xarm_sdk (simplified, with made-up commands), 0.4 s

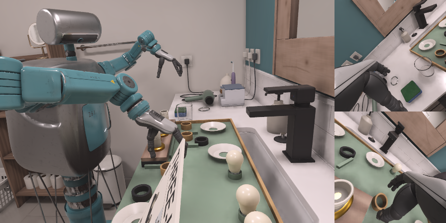R 472 -275 76, 0 0 -100, 98 -19 0, 67, tips 15 6 124, 24 87 125, 6 87 125. L 428 333 227, 0 0 -100, -100 0 0, 96, tips 15 12 123, 21 -106 124, 4 -106 125. Base. Camera 567 -836 368, -14 95 -28, 99 11 -9
right.set_servo_cartesian([472.1, -274.8, 76.0, -179.9, -0.2, 78.8])
right.set_gripper_position(590)
right.move_thumb(14.9, 5.6, 124.5)
right.move_index(24.3, 87.2, 125.3)
right.move_middle(6.3, 87.3, 125.3)
left.set_servo_cartesian([427.9, 333.2, 226.9, -180.0, 0.0, -90.0])
left.set_gripper_position(850)
left.move_thumb(15.2, 12.0, 123.1)
left.move_index(21.2, -105.7, 124.2)
left.move_middle(4.1, -106.2, 125.3)
base.move(0.0, 0.0, 0.0)

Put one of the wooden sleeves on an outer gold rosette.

right.set_servo_cartesian([472.6, -275.1, 43.6, -179.7, -0.1, 78.7])
right.set_gripper_position(519)
right.move_thumb(14.9, 10.8, 124.4)
right.move_index(23.4, 83.6, 125.3)
right.move_middle(6.3, 83.2, 125.3)
left.set_servo_cartesian([428.1, 333.2, 226.6, -180.0, 0.0, -90.0])
